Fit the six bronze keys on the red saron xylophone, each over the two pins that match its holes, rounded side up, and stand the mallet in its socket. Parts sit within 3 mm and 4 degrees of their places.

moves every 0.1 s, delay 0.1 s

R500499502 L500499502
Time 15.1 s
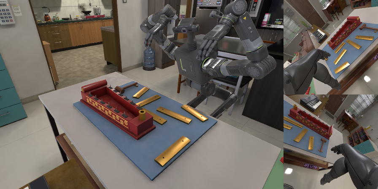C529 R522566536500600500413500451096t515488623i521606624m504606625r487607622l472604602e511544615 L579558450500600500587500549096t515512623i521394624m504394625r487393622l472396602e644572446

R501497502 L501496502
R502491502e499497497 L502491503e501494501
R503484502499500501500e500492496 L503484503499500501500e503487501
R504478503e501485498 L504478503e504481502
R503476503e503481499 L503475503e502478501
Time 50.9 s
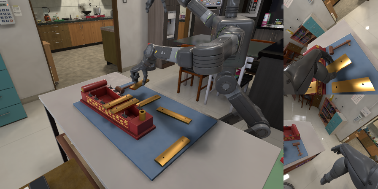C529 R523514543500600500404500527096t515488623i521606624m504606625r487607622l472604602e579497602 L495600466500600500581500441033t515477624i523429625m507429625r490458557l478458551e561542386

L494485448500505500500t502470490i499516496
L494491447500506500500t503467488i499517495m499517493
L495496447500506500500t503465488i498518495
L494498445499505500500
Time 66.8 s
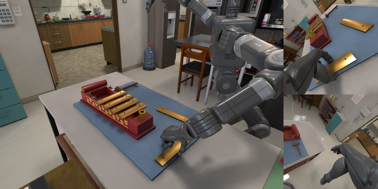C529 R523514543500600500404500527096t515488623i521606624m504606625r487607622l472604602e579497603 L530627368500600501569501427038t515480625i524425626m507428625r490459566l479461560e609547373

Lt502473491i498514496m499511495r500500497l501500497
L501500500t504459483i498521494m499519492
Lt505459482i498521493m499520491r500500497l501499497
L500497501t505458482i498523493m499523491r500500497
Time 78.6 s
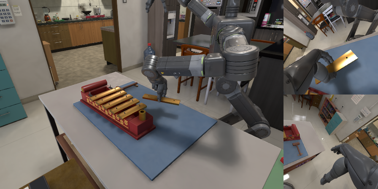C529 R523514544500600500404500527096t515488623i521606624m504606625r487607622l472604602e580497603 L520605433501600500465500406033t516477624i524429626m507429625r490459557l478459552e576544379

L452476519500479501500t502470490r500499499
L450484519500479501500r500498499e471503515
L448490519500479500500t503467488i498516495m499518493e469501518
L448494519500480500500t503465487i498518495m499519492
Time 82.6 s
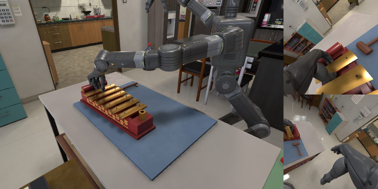C529 R523514544500600500404500527096t515488623i521606624m504606625r487607622l472604602e580497603 L440608462500600500567500426033t515477624i524429626m506429625r490457556l478458551e530553425

hold
L502500500t501481495i499509498m500510496
Lt500501500i500501500m500501500
Li500499500m500499500
Lt500501500i500498500m500498500
Lt500501500i500498500m500498500
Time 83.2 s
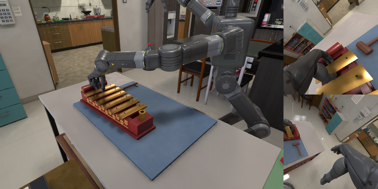C529 R523514544500600500404500527096t515488623i521606624m504606625r487607622l472604602e579497603 L440608462499600500567501426037t515480625i524428626m506428626r490457556l478458551e530553425

L501498501t500502500i500497500m500498500
L503489503t500507500i500494500m500494500r500502504l500501503e500491498
L506478507i500497500r500501503
L516470518m500494500r500502507l501502506
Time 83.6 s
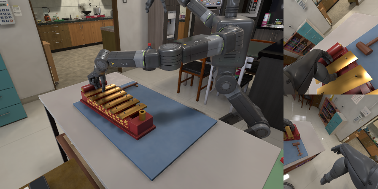C529 R522514543500600500404500527096t515488623i521606624m504606625r487607622l472604602e579496603 L441605462500600500567500426048t515485625i524422626m506422626r490458559l478459553e530550424

L526471530t500499500m501500500
L533476540m500502500r500500504l500500503
L535484543r500500502l500500502
L536495545r500500502e502492494
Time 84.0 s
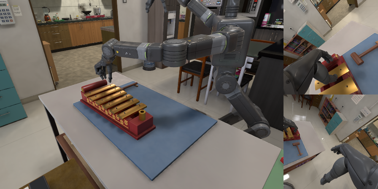C529 R523514544500600500404500527096t515488623i521606624m504606625r487607622l472604602e579497603 L452596476499600500567500426047t515484625i524423626m506422626r490459564l478460558e533545416

L535504544m500501500e500495499
L533516541l501500501e498500503
L531525538
L527534532
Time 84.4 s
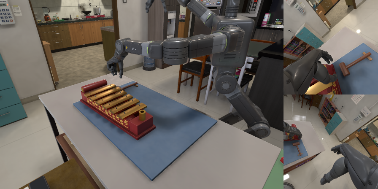C529 R523514544500600500404500527096t515488623i521606624m504606625r487607622l472604602e579497602 L465602492499600500567500426046t515484625i524423626m506423626r490459566l479461559e533544417

L521533525
L513528516
L507520508
L503510503
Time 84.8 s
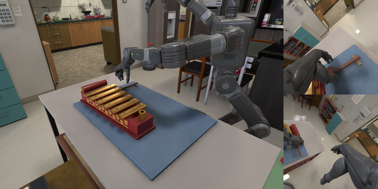C529 R523514544500600500404500527096t515488623i521606624m504606625r487607622l472604602e579497602 L471613499500600500567500426046t515484625i524423626m506423626r490459566l479461560e532549419

hold
hold
L501498501
hold
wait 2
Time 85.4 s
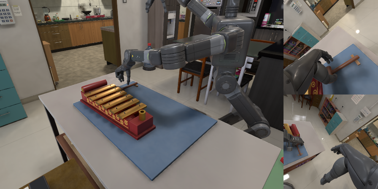C529 R523514544500600500404500527096t515488623i521606624m504606625r487607622l472604602e579497602 L471615500500600500567500426046t515484625i524423626m506423626r490459566l479461560e532550419

L500499500
hold
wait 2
L501507500t500495500i500506500m500505500
L501516501
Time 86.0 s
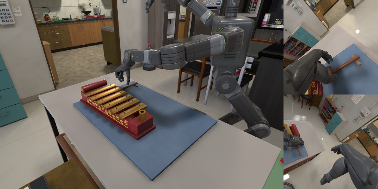C529 R523514544500600500404500527096t515488623i521606624m504606625r487607622l472604602e579497602 L471615500500600500567500426046t515484625i524423626m506423626r490459566l479461560e532550420

L502521501t500495500i500506500m500505500
L501518501t500496500i500504500m500504500
L501514500i500503499m500502499e498504505
L501509500500500500500t501488497i499507498m500506498r500500498l500500498
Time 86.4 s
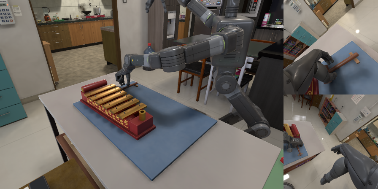C529 R523514544500600500404500527096t515488623i521606624m504606625r487607622l472604602e579497602 L471622500500600500567500426034t515478625i524430626m506429626r490459566l479461560e532554421

Lt500498500i500501500m500501500r500501500l500501500
Lt500493499i500503500m500503500r500500499l500500499
Lt499504501i500497501m500498501r500500501l500500501
Lr500500501
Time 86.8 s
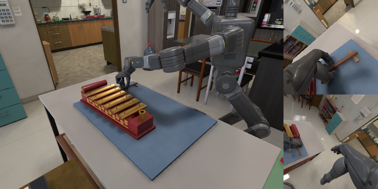C529 R523514544500600500404500527096t515488623i521606624m504606625r487607622l472604602e579497602 L471625500500600500567500426022t515471624i523434625m506433625r490460565l479461559e532554421

hold
Lt500495500i500506500m500506500
Lt500488500i500512500m500512500
Lt501495499i500503499m500502499
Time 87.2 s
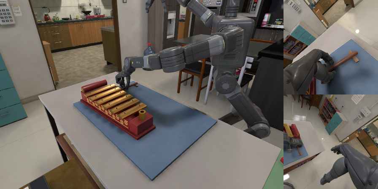C529 R523514544500600500404500527096t515488623i521606624m504606625r487607622l472604602e579497602 L471625500500600500567500426017t515469624i523438626m506438625r490460566l479461559e532554421

Lt500501500i500502500m500501500
Lt500497499i500504499m500503499
Lt501488497i499509498m500508498r500500498l500500498
Lt502481494i499510497m500510496r500500497l501500497
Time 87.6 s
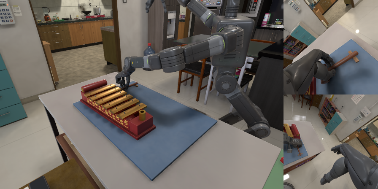C529 R523514544500600500404500527096t515488623i521606624m504606625r487607622l472604602e579497602 L471624500500600500567500426011t515467624i524441625m506441625r490460565l479461559e532554421

Lt502481493i498510496r500500497
L501493500i498509497r500500497l501499497
L502481499499500501500r500500497
L504468493496500505500t502482494r500500497l500500498
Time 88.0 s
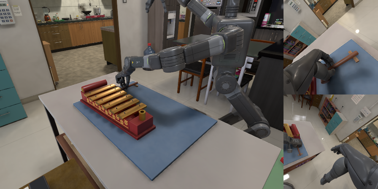C529 R523514544500600500404500527096t515488623i521606624m504606625r487607622l472604602e579497602 L471623499500600500567500426010t515466624i523441625m507441625r490460562l479460556e532554421

L508459484491500510500i499510496r500500497l500500498
L512456473487500513500
L514457467486500515500r500499498l500499498
L514461464486500515500
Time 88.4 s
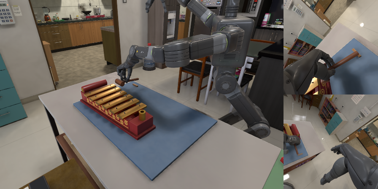C529 R523514544500600500404500527096t515488623i521606624m504606625r487607622l472604602e579496602 L473608491486598487567500426010t515466624i524442625m507441625r490460559l479460553e534546414

L514462464486500515500e519482473
L514463464486500515500i498509497r499499499l500499499e519484476
L515463464485500515500e521487476
L515463464485499514500e522489476
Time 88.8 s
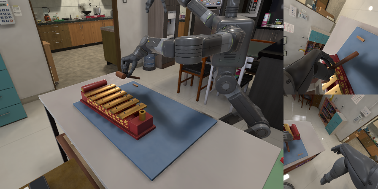C529 R523514544500600500404501527096t515488623i521606624m504606625r487607622l472604602e579497602 L478591474463587467567500426010t515466624i524442625m507441625r490459557l478459552e544538400

L514462464486499514500r500499499
L515465461486500515500
L515468460486500515500
L516476456485500515500
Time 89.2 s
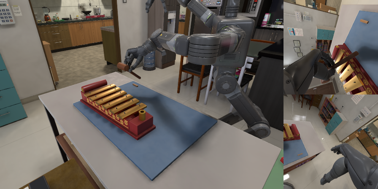C529 R523514544500600500404500527096t515488623i521606624m504606625r487607622l472604602e579497603 L482578460449573454567501426010t515466624i524442625m507441625r490458556l478458551e552536393

L517484453485500515500
L517492450486500515500
L517498449486499515500
L518501448486499515500
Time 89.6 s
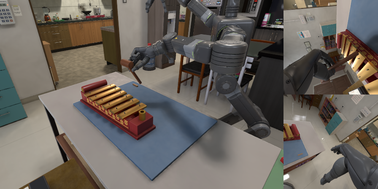C529 R523514543500600500404500527096t515488623i521606624m504606625r487607622l472604602e579497603 L488572440436550442567501426010t515466624i524442625m507441625r490458556l478458551e568540382

L518502449486500515500
L517502448486500515500e562510486
L516502448485500515500e560508491
L515502449486499515500e557509495
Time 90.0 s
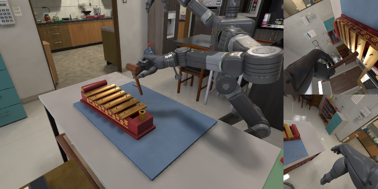C529 R523514543500600500404500527096t515488623i521606624m504606625r487607622l472604602e579497603 L494572419429524434568501426010t515466624i524442625m507441625r490458556l478458551e592544374

L514502452487500514500
L512506461490500510500
L508508474493500506500
L504506488
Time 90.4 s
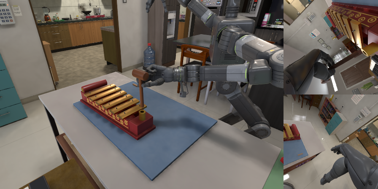C529 R523514543500600500404500527096t515488623i521606624m504606625r487607622l472604602e579497603 L500573401426502432568500426010t515466624i524442625m507441625r490458556l478458551e612547374

hold
hold
hold
hold
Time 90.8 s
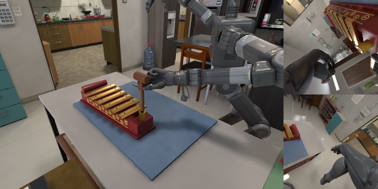C529 R523514544500600500404500527096t515488623i521606624m504606625r487607622l472604602e579497603 L500575398427500432568500427010t515466624i524442625m507441625r490458556l478458551e615548374

L500499501
Lt503482493m499509496r500499499
L500499501501500500500
L499499502502500501500
L499499502502501502500
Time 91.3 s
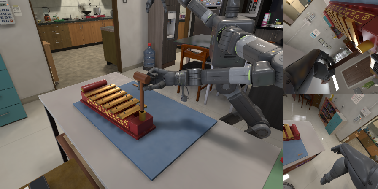C529 R523514543500600500404500527096t515488623i521606624m504606625r487607622l472604602e579497603 L500575398427501432568501427010t516466624i524441625m506441625r490457556l478458551e615548374

L500500502
L501502501
L500504501
L500506501
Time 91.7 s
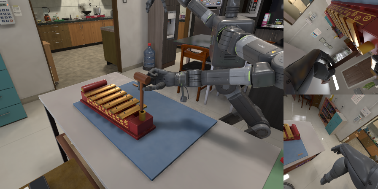C529 R523514543500600500404500527096t515488623i521606624m504606625r487607622l472604602e579497603 L500576399426500433567503426010t516466624i524441625m506441625r490457556l478458551e615548374

L500506502
L500507502
L500510501
L500514500
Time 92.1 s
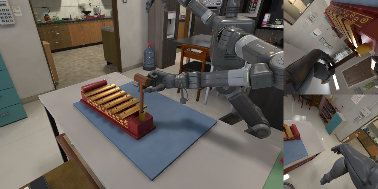C529 R523514544500600500404500527096t515488623i521606624m504606625r487607622l472604602e579497603 L500577399426499433567503426010t514466624i524441625m506441625r490457556l478458551e614549374

L500519500e491496499
L499524499e486494498
L499526500t506482494m500508497e485494498
L499524499e488496499
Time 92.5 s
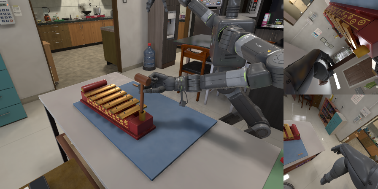C529 R524514544500600500404500527096t515488623i521606624m504606625r487607622l472604602e579497602 L500580399426497433567504426009t506467623i523443625m506442624r490457556l478458551e611548374

L500518499
hold
hold
L500513498
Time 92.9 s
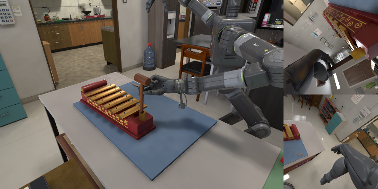C529 R524514544500600500404500527096t515488623i521606624m504606625r487607622l472604602e579497602 L500583400426497433567504426009t503467622i523443625m506443624r490457556l478458551e608547373

Lt510486497i499506498m500505498
L500514498t503495499i500502499m500502499
L500514498t501500500i500499500m500499500e496496501
Lt500502500m500498500e495494500
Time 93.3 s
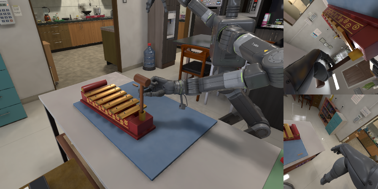C529 R523514544500600500404500527096t515488623i521606624m504606625r487607622l472604602e579497602 L500586399426500433567503426008t504466622i523443625m506443624r490457556l478458551e607546373

Lt499504500i500497500m500497500
Lt505508501i500491500m500491500r500502504l500501501
Lt508511502i501486501m500487501r500501504l501502505
Lt509508502r500502507l500501504
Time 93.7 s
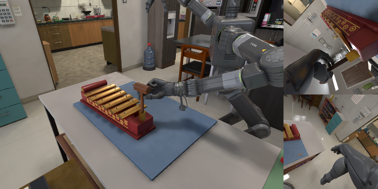C529 R523514543500600500404500527096t515488623i521606624m504606625r487607622l472604602e579497603 L500587399426500433567503426021t506472623i523437625m506436624r490458558l478459552e606545373

L501499502l500501502
L506499507t503502500r500500503l500500502e495494501
L514499514t502501500r500500502e495490500
L524499524500500500500r500500502e496491500
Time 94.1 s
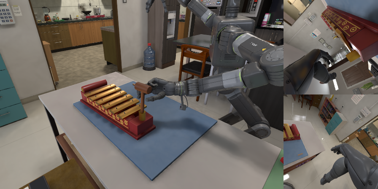C529 R523514543500600500404500527096t515488623i521606624m504606625r487607622l472604602e579497603 L502587400426500433567503426036t514478624i524428626m506428625r490459564l478460556e606544373

L531499530t501500500r500500502l500500502e493491500
L533499531e488489500
L529499528r500500501e485492500
L521500521l501500501e486498501
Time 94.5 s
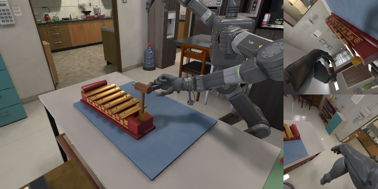C529 R523514544500600500404500527096t515488623i521606624m504606625r487607622l472604602e579497603 L515586412426500433567503426036t515479624i524428626m506428625r490459566l478460558e602540373

L514499514e489499501
L507499507
hold
L500499501l500501501
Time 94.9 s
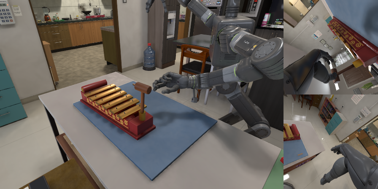C529 R523514543500600500404500527096t515488623i521606624m504606625r487607622l472604602e579497603 L519586416426500433567503426036t515479624i524428626m506428625r490460566l479461560e599539373

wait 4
L499500501
hold
L499500502
hold
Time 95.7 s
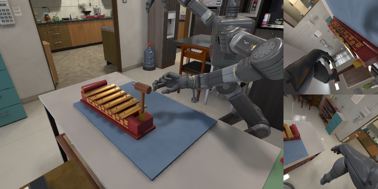C529 R523514543500600500404500527096t515488623i521606624m504606625r487607622l472604602e579497603 L518587416426500433567503426036t515479624i524428626m506428625r490460566l479461560e598539373

hold
hold
L491499493499498500500t500499500i500502500
L481499484498497501500t501493499i499504499m500503499r500500499l500499499
L471499475497495501500t500498500i500503500m500502500r500501500
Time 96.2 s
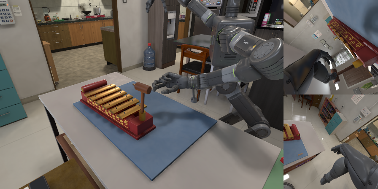C529 R523514543500600500404500527096t515488623i521606624m504606625r487607622l472604602e579497603 L518587415427500432568503427036t515479624i524428626m506428625r490460566l479461560e598540374

L466499471497495501500t500497500i500503500r500500499
L470499473t501490498i500506499m500505499r500500498l501500498
L477498479499499500500t500499500i500501500m500501500r500499500l500500501
L485498485i500498500r500500501
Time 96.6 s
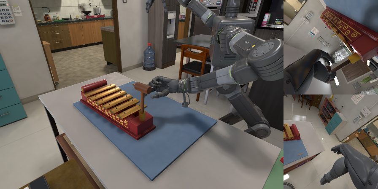C529 R523514543500600500404500527096t515488623i521606624m504606625r487607622l472604602e579497603 L504587403431496428572501431021t516470623i524435625m506433624r490460565l479461558e597540374

L490498490t499505501m500499501
L495499495500500500500
hold
hold
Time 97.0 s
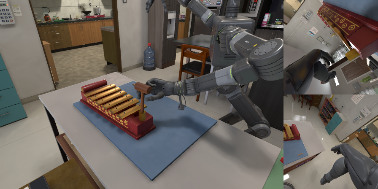C529 R523514543500600500404500527096t515488623i521606624m504606625r487607622l472604602e579497603 L501586399431496428572501431028t515474624i524432625m506432625r490460566l478461560e597540374

hold
hold
hold
L501499502
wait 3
